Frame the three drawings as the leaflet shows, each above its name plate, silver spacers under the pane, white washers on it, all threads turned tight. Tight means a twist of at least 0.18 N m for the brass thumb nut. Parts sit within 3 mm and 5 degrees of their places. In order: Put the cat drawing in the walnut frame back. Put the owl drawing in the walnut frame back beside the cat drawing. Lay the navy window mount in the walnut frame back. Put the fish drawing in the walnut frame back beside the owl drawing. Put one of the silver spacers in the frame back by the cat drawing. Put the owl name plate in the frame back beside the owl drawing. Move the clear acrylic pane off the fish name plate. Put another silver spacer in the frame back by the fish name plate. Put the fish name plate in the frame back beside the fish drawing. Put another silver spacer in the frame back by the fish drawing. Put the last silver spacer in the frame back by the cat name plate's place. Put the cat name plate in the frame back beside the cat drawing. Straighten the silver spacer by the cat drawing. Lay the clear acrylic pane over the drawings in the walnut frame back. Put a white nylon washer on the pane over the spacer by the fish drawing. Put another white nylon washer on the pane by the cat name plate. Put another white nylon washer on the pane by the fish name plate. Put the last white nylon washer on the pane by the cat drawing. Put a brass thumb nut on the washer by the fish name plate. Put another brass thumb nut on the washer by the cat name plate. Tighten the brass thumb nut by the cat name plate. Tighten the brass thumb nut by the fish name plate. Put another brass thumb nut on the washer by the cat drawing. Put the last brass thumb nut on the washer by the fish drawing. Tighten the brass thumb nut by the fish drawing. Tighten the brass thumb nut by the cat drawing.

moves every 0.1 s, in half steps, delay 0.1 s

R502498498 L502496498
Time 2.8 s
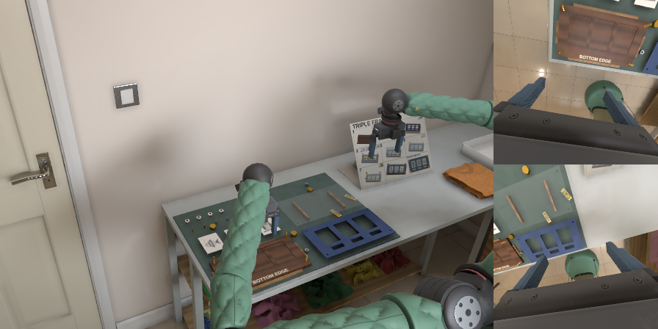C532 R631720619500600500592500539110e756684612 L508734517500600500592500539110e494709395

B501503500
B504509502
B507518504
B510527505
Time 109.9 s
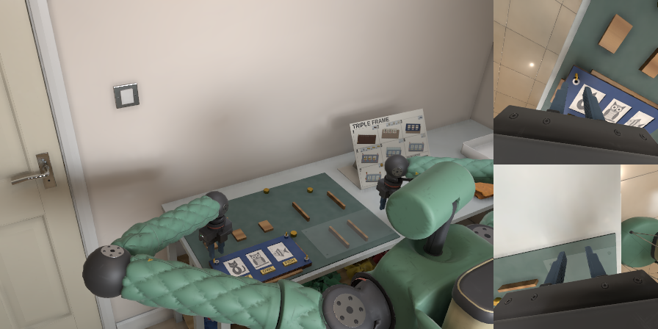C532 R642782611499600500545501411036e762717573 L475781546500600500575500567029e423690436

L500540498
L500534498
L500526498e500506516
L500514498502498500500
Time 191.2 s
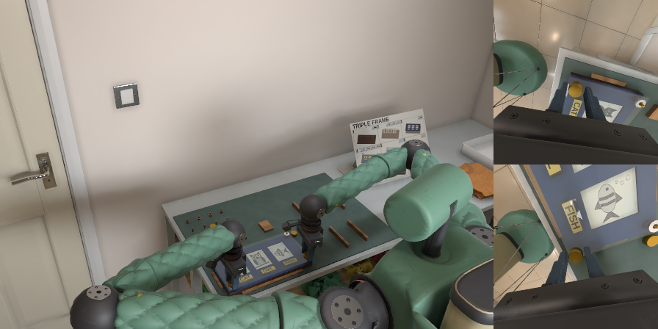C532 R556786551500600500466500594032e662719617 L489786517500600500449500586032e421700416

hold
R502498498500508502486 L502496498500508500486
R502498498500546502500e500502500 L502496500500546500500e499494508
R502498498500590500500 L502496500500588502500
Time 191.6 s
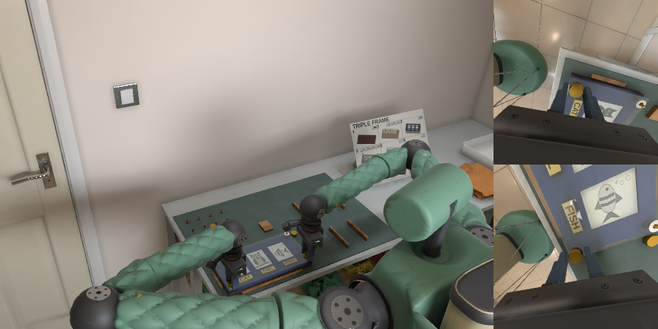C532 R556786551500600500471500596032e662719617 L489786517501600500453500588025e421701416

R502498500500612500500 L502498500500610502500e500496514
R502498498500616500500 L504498501500616500500
R502498498500618500500 L504498501500620500500e499498508
R502498498500616500500 L504498503500616500490
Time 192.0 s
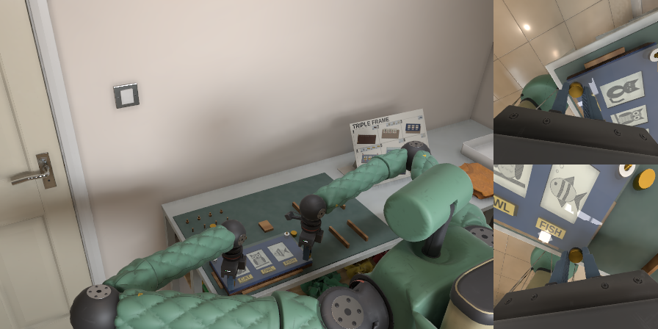C532 R556786551500600500548500588025e662720617 L489786517500600500529500596025e421700416

R502498498500616502490e500512500 L504498503500614500500e497496508
R502498498500618502500 L504498503500616498500
R500498498500618502500 L504498503500618498500e499496508
R500498498500616502500 L504498503502618498500
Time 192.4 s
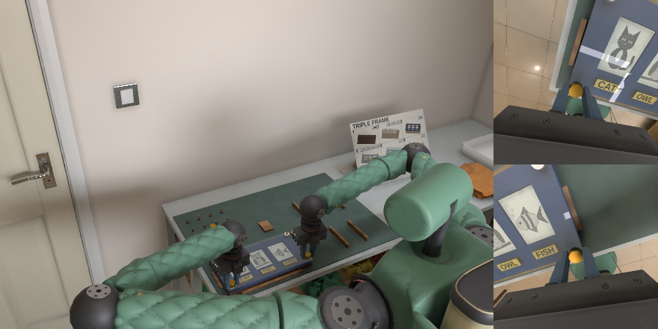C532 R556786551500600501597500524025e662722617 L489786517500600499589501545025e421700416

R500498498500618502500e498514500 L505498505502620498500e501496510
R500498498500618502500 L505498505502618498500
R500498498500620502500 L505498505502618498500e501496510
R500498498500620502500 L506498501502618500500
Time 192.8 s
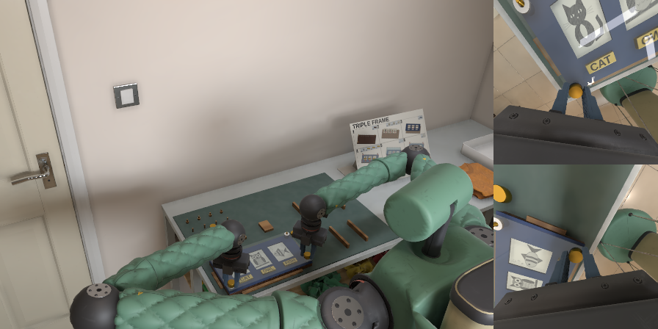C532 R556786551501600500582500443024e662724617 L489786517500600500593500463025e421699416

R500498498500616502500 L506498501500616500500
R500498498500614502500e496516497 L506498501500614500500e499498510
R500498500502612502500 L506498501500612498500
R500498500502612502500 L506498501500612498500e501496510
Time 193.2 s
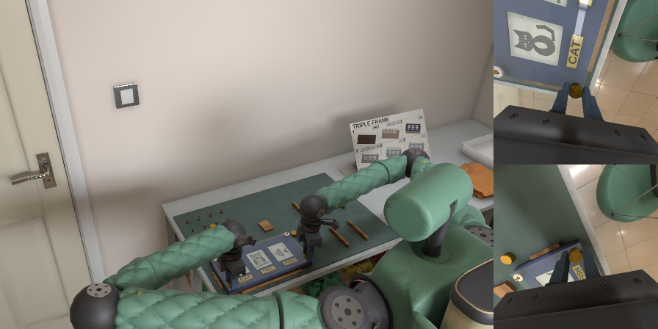C532 R556786551501600500514500401024e663728617 L489786517499600500537500407025e421699416

R500498500500612502500 L506498501500612498500
R500498500500614502500e498516498 L506498501500614500500e500496512
R502498498500612500490 L506498501500612500500
R502498498500610500490 L502496502500612500500e499496508
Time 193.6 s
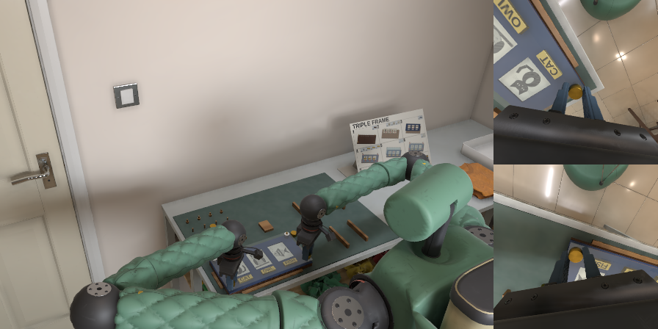C532 R556786551500600500439500421025e663731617 L490786517500600500459500409026e421699416

R502498500500610500490 L502496502500610500500
R500498500500604500500 L501496504502604500500e502496512
R502498500500568500500 L503496504502570500500
R502498498500526500500
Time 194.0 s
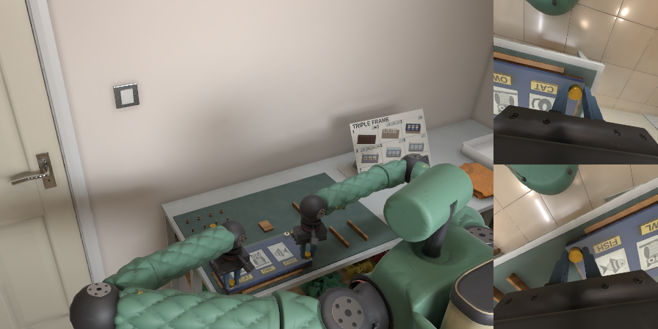C532 R556786551500600500402500482026e663734616 L489786517500600500409500460025e421698416

hold
L506496503500504498500
hold
hold
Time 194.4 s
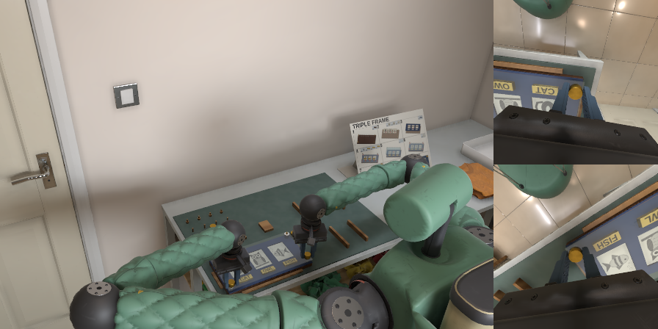C532 R556786551500600500401500487025e663734616 L489786517500600499407500464025e421698416

R502498498500530502500
R502498498500560502500e498510498
R502498498500574500500
R502498500500574500500
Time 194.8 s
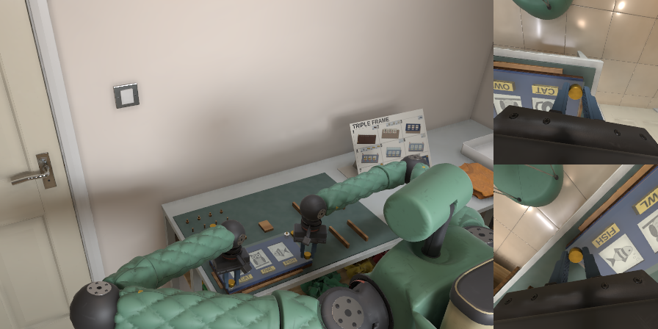C532 R556786551500600500401500514025e663735616 L489786517500600499407500464025e421698416

R502498500500556500500
R502498498500476500500 L502496500500500500500
R502498498500454500500
hold
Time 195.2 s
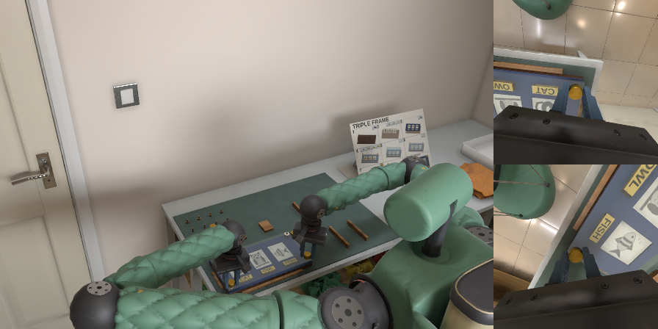C532 R556786551500600500403500524025e663736616 L489786517500600499407500464025e421698416

hold
hold
R502498498500500500513 L502496500500500500513
hold
hold
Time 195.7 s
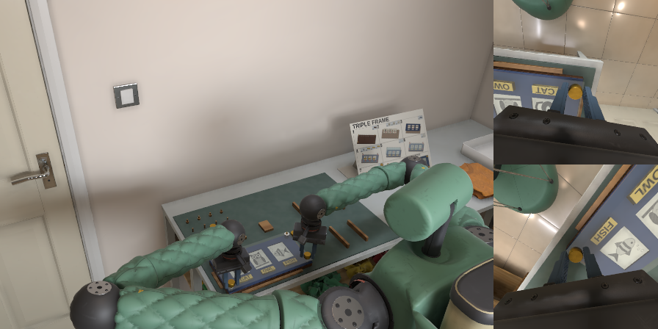C532 R556786551500600500402500521037e663736616 L489786517500600499407500464037e421698416

hold
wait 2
R502486500 L504484501e499508506
R502466500 L501460504e497514496
R500456516500504502500 L495452525
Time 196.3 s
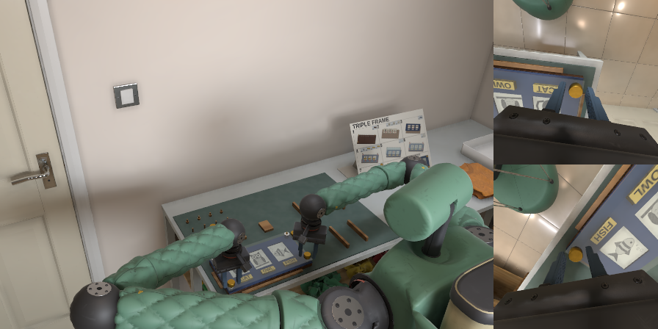C532 R556784551500600500402500521038e663736616 L489784517500600499407500464038e421698416

R492462545500512502500e518478502 L485466563502498500500
R488478577500520500500e524486501 L479484596500496502500
R483496593500524500500e520496499 L473498609500496502500
R483508597500526500500e518502498 L473504609500496500500
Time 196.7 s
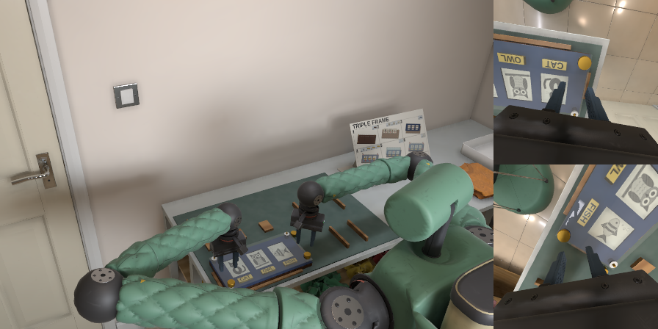C532 R554778562500600500405500531038e666731617 L485778531500600499407499463038e421696425

R481508596500526500500 L471504609502496500500
R484506587502524500500 L473502607502494500500e513494599
R486506577502520502500 L474504605e515494597
R490506561502516502500 L473502607502496502500e519494597
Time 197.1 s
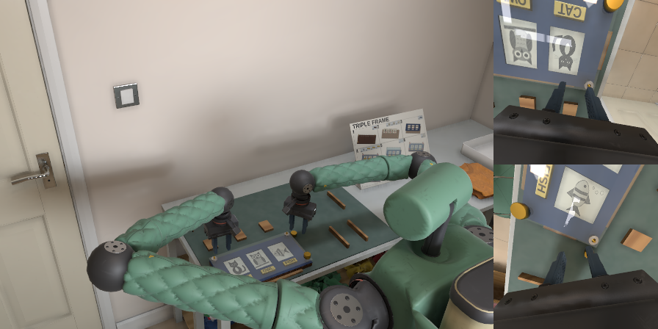C532 R549780581500600500412500547038e670731617 L479780554500600499409500459038e423693444

R494504546500512500500 L473504611502496502500e523504602
R497500526500508500500 L473504609502496500500e523508596
R498498512 L471504607502496500500e527510597
L472502603502496500500e530512595
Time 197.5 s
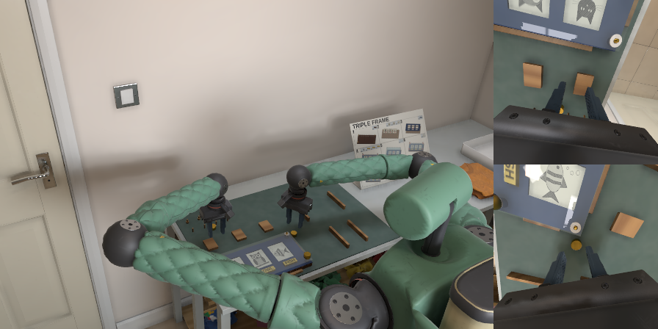C532 R548782590500600500416500554038e671731616 L473781577500600499410500457038e427692462

L477502596502496502500e530514589
L481500578502496502500e528514576
L487502555e521516555
L490498531e515516540
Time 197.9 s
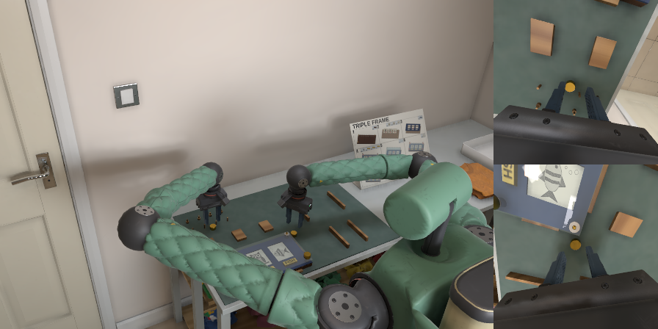C532 R548782590500600500416500554038e671731616 L468783596500600499411499455038e433693478

L496496512e509510523
hold
R502496498
L502498498
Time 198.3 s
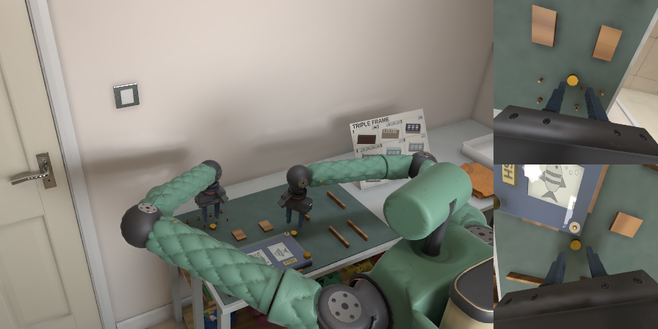C532 R548782590500600500416500554038e671731616 L467783599499600499411499455038e434694481

hold
hold
R502516498 L504514501
R504536499 L508532503
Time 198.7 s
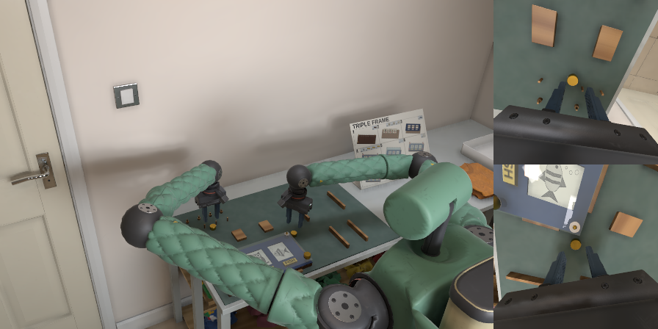C532 R548782590500600500416500554038e671731616 L467783599499600500411499455038e434694481

R504546501500502500500 L508542503
R502542502 L506540503
R502536500 L504534501e507524523
R502528498 L502526498e507518521
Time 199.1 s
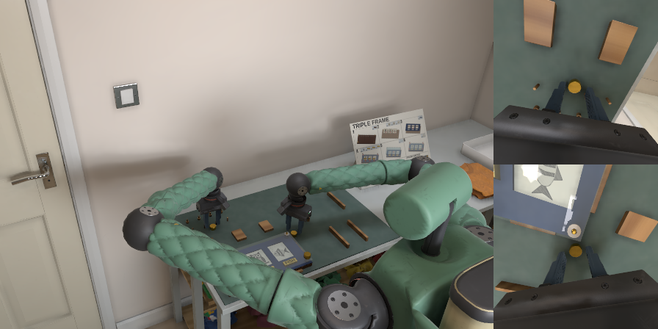C532 R548791590500600500416500555038e671736616 L468792600499600499411499454038e434698483

R502516498 L502512498
hold
hold
R502496498500500500481 L502496498500500500482
hold
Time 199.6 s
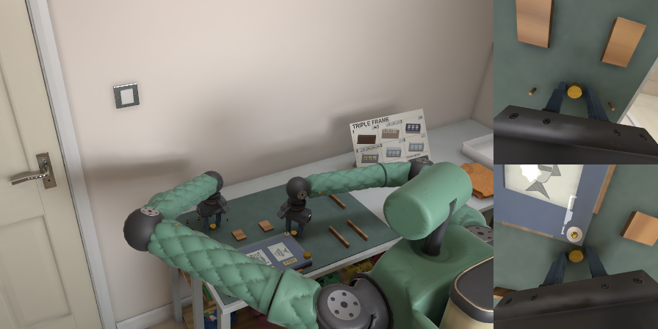C532 R548794590500600500416500555038e671738616 L468795599499600499411499455038e434699484

hold
hold
L502496500500500500492
hold
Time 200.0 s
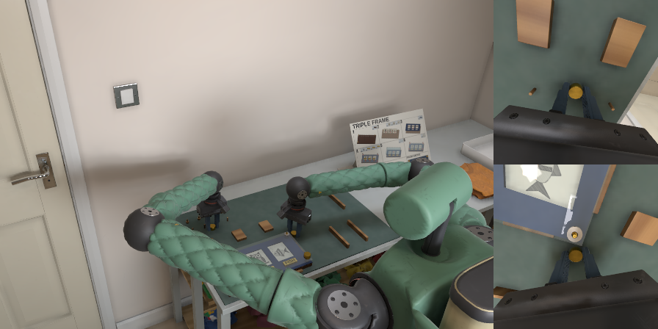C532 R548794590500600500416500555025e671738616 L468795599500600499411499455025e434699484

hold
R502498500500500500490
hold
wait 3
R502472498 L502470498
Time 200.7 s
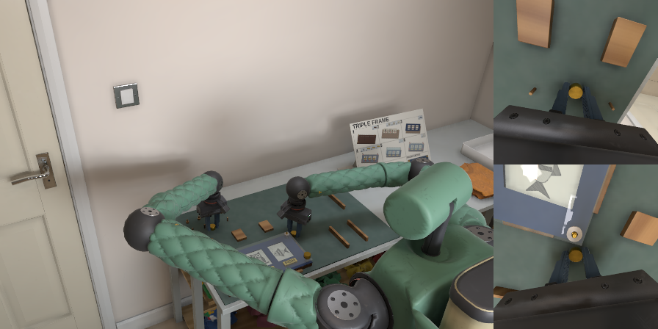C532 R548794590500600500416500555025e671738616 L468795600500600499411499455025e434699484

R500444498 L502442498
R499422496502496500500 L501418492e503470494
R499418496500488500500 L502416484500492500500e501468490
R497440496500460500500 L503436480500462500500e500476488
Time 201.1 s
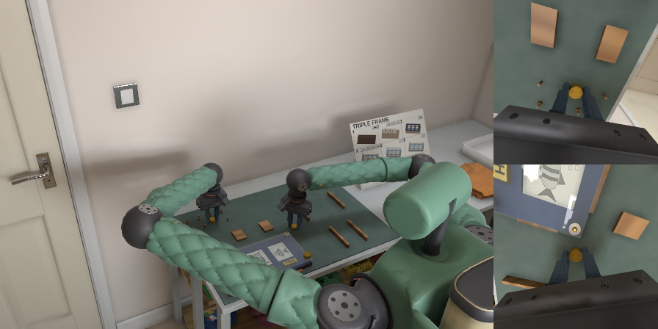C532 R548783590500600500415500553025e671734616 L468783599500600500411499454025e434695482

R497470496500428500500 L503468476500430500500e499488492
R497490496500408500500 L501490474500410500500e499490492
R495492495500402500500 L502492470500402500500e499490492
R495494493500400500500 L503494464500400500500e496492485
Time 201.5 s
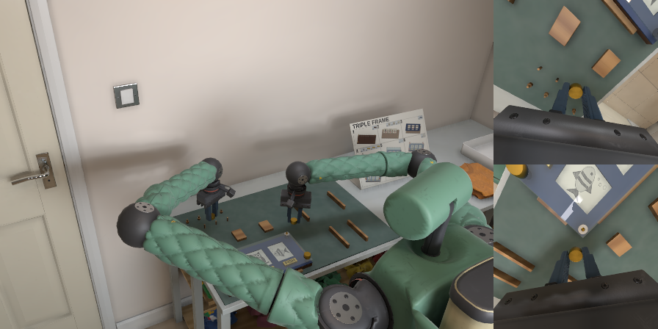C532 R547777589500600500400500504025e670729617 L468778594500600500445500417025e433689477

R495496493500400500500 L503496460500398500500e496492485
R495496493500400500500 L503496460500398500500e496492485
R495498493500400500500 L503496460498400500500e498492488
R495498495500400502500 L503498462498400500500e498492488
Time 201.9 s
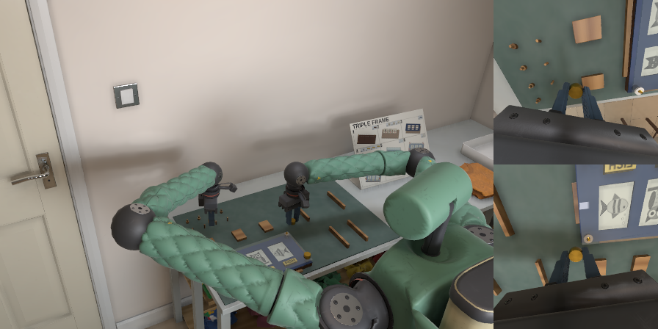C532 R545777588500600500422500437025e668727617 L469777586500600500515500401025e431686471

R495498495500400502500 L503498462500398502500e498492488
R495496493500400500500 L503498462500398502500e498490486
R493498493500398500500 L503496460500398500500e496492481
R493498493500400500500 L503498460500400500500e494504483
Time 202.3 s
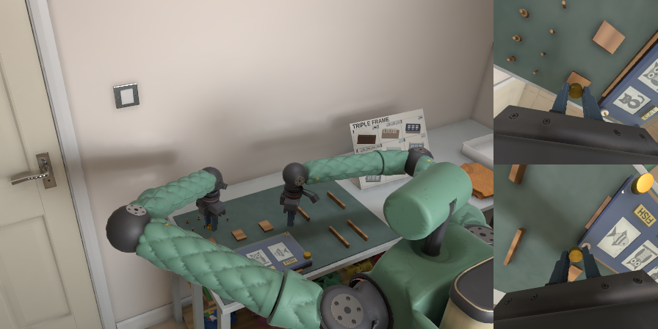C532 R543777587500600500484500401025e666726617 L469778578500600500577500436025e430683465

R495498493500402500500 L503498462500400500500e487526478
R495498493500398500500 L503498460500396500500
R493498495500400500500 L503498460500400500500
R493498495500398500500e486496500 L505496460500398500500e496498483
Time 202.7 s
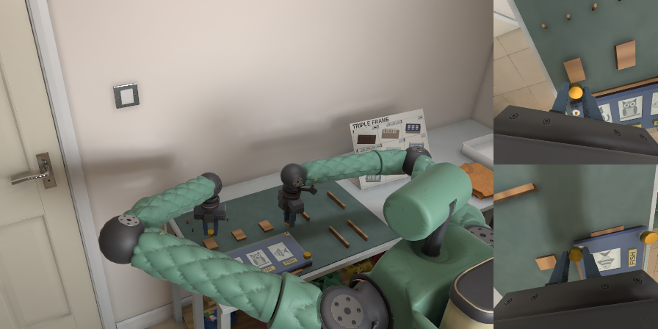C532 R542777586500600500553500415025e664726617 L469778570500600500600500503025e428684457

R495498493500400500500 L505496462500398500500e496500483
R495496493500398500500 L503496460500396500500e489526476
R495498493500398500500 L502500458498398500500
R493498493500398500500 L501500460498398500500
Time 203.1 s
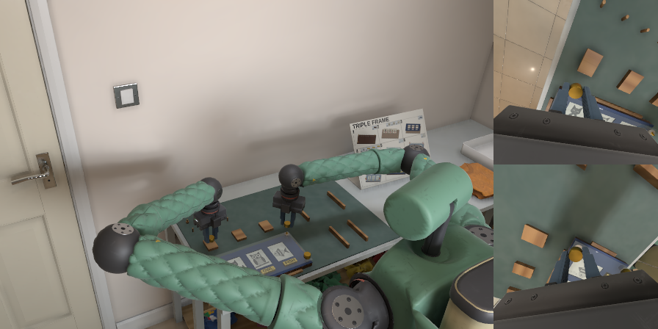C532 R540778585500600500596500471025e662724617 L470778562500600500573500569025e426685450

R495498493500398500500 L503498462500396502500e496502481
R495496493500398500500 L505498462500396502500e497498479
R495496493500400500500 L505496460500400500500e495504475
R493498493500398500500 L503496460500400500500e490534472
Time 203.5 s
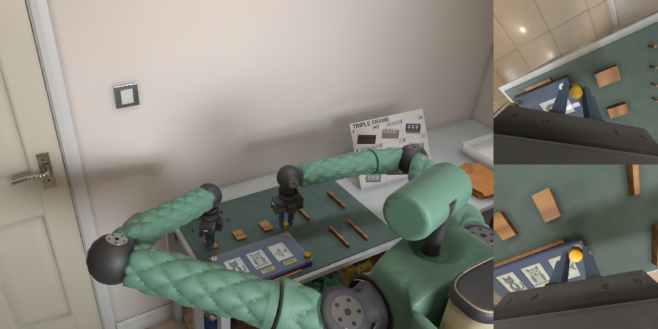C532 R538778583500600500591500542025e660724617 L470778554500600499508501600025e424687443

R493498493500400500500 L503498462500406500500e490534472
R493498495500400500500 L502500468500416500500
R495498495500404500500 L503496474500430502500
R499498496500418500500 L504496482500450502500
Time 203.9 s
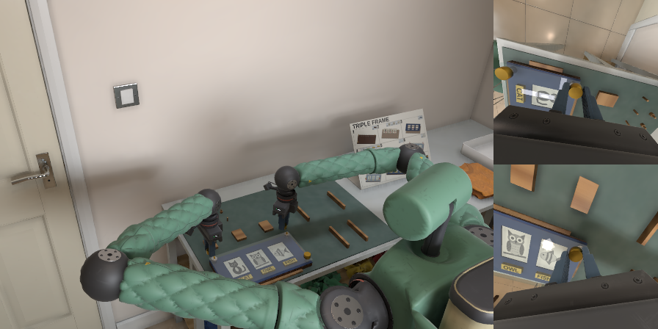C532 R536778582500600500541500591025e658723617 L470779547500600500447501585025e423691435

R499498496500434500500 L502496488500468500500
R499496496500452502500 L501496492500482500500
R499496496500468500500e490500499
R500496498500482500500
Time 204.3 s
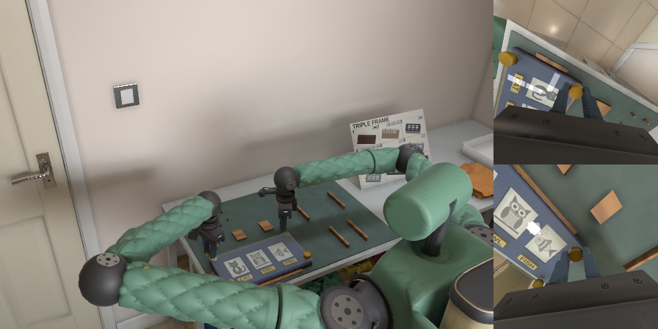C532 R536778582500600500499500600025e657723617 L470779545500600499430500572025e422692432

hold
hold
hold
hold
hold
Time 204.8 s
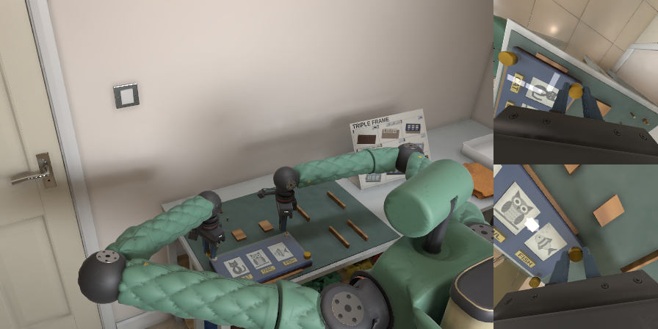C532 R535778582500600500494500600025e656722617 L470779545500600499431500572025e422690433

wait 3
R512506500 L509504507
R522512501 L516512514
R526514503 L520514517
R524512503 L518514515
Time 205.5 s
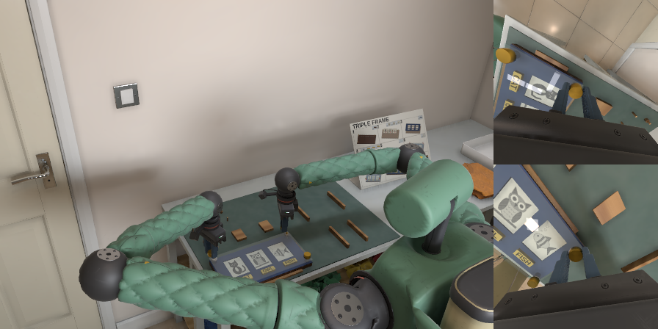C532 R537779582500600500494500600025e658723617 L471780546500600499431500572025e422690435

R514512500 L511512508
R506510499 L504510501
R502510498 L500508498
R502508500 L502508498
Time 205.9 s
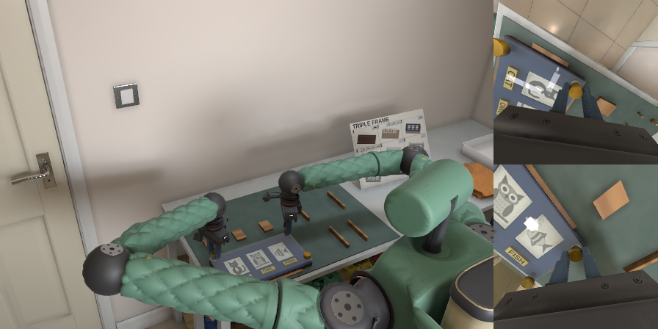C532 R540783582500600500494500600025e661725617 L473783548500600499431500572025e422691439

R502504500 L502504500
hold
hold
R502498498500544500500 L502498498500544500500e501500510
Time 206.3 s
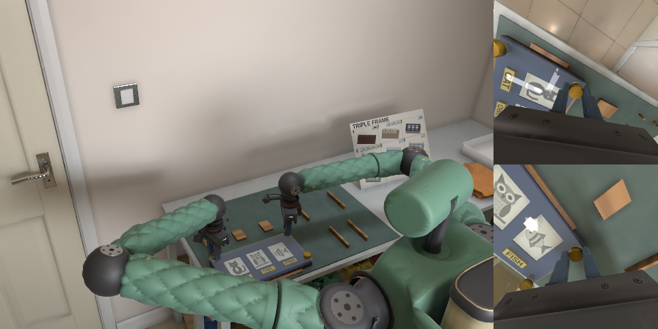C532 R540784582500600500494500600025e661726617 L473785548500600500431500572025e422692439

R502498498500588500500 L502498498500588500500
R502498498500610500500 L502498498500612500500e500508512
R502498498500612500500 L502498498500614500500
R502498498500612502500 L502498498500612500500e502504514
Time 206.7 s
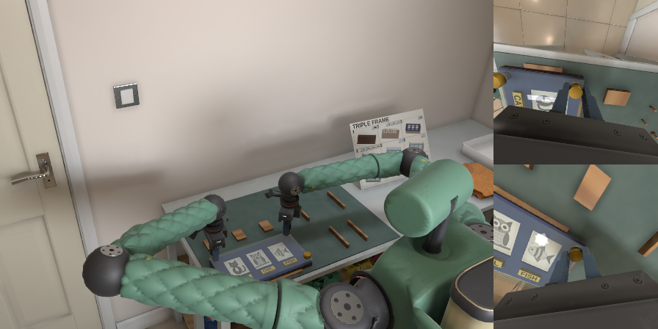C532 R540784582500600500542500591025e661727617 L473785548500600500474500596025e422692439

R502498498500610502500 L502498498500612500500
R504498499500610500500 L502498498500612500500e502504514
R502498498500612500500 L502498498498612500500
R502498498500610500500 L502498498498610500500e500506514
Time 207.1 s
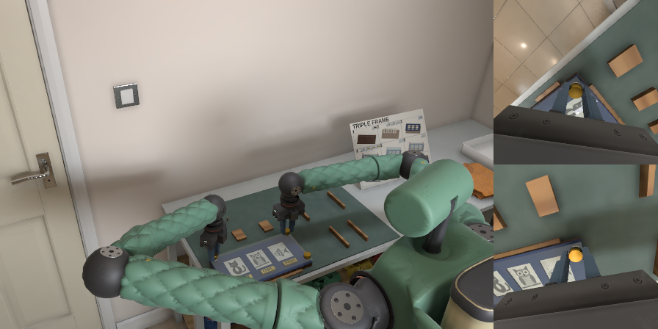C532 R540784582500600500595500533025e661730617 L473785548500600500552500585025e422693439

R502498498500614500500 L502498498498614500500
R502498498500610502500 L502498498500612500500e502504514
R502498498500610502500e494516497 L502498498500612500500
R502498498500612500500 L502498498498612500500
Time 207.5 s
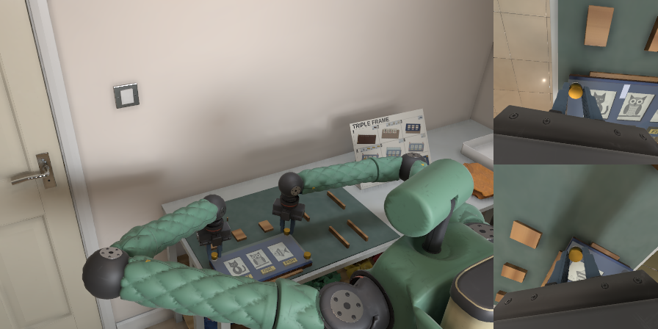C532 R540784582500600500589500455025e661733616 L473785549500600500597500522025e422693438

R502498498500612500500 L502498498498612500500
R502498498500612502500 L502498498500614500500e502506514
R502498498500610502500 L500498498500610500500
R502498500500610500500e496516497 L500498498500610500500e502504512
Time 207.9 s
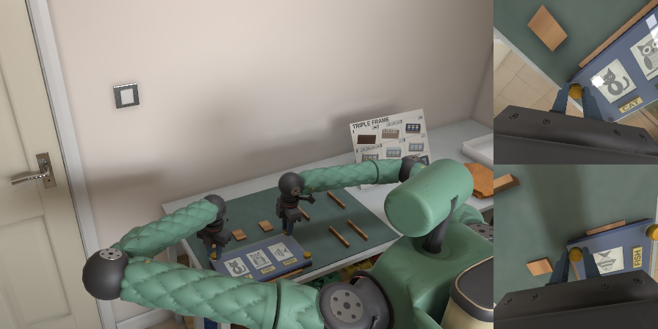C532 R540784582500600500530500405025e661736616 L473785549500600500583500445025e422694438

R502498500500610500500 L500498498500612500500
R502498500500610500500 L500498498500612500500e502504514
R502498500500614500500 L500498498498614500500
R502498500500614500500 L500498498498612500500e500504512
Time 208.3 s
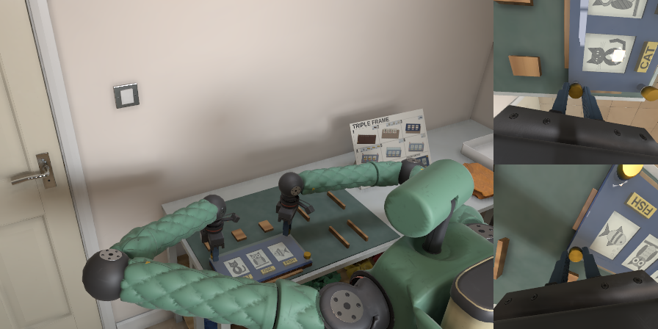C532 R540784582500600500454500411025e661739615 L473785548500600500519500402025e422695438

R502498500500610500500 L500498498500610500500
R502500500500610500500 L500498498500612500500e501500510
R502500500500610500500 L500498498500612500500
R502500500500612502500 L500498500500612500500
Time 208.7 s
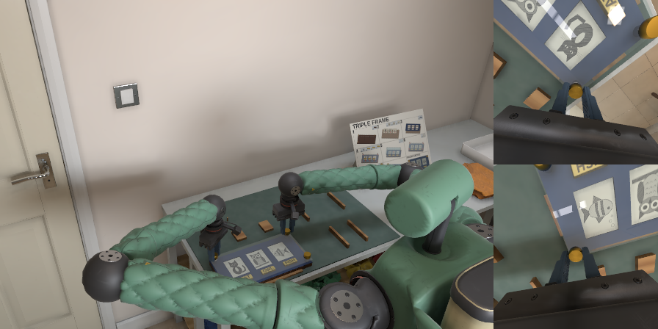C532 R540784582500600500404500472025e661743615 L473785548500600500442500418025e422695438

R502500500500610500500 L500498500500610500500e500506512
R502500500500614500500 L500498500500614500500
R502500500500614500500 L502498500500614500500e502502514
R502500500500592500500e495520495 L502498500500592500500
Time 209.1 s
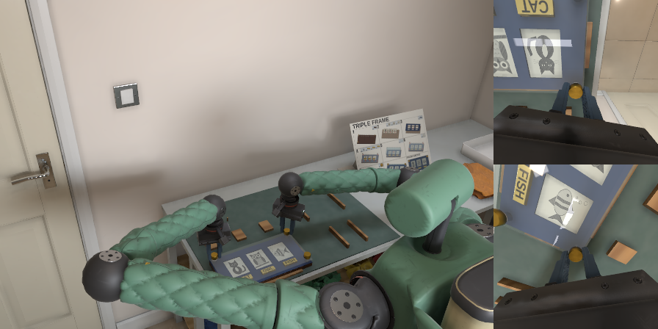C532 R540784582500600500413500549025e661747614 L473785548500600500401500485025e422696438

R502498500500550500500 L502498500500552500500
R502500498500494500510 L502500500500496500510
R502500498500440500507 L502500500500440500507
R502500498500404500500 L502500500500402500500e501500510
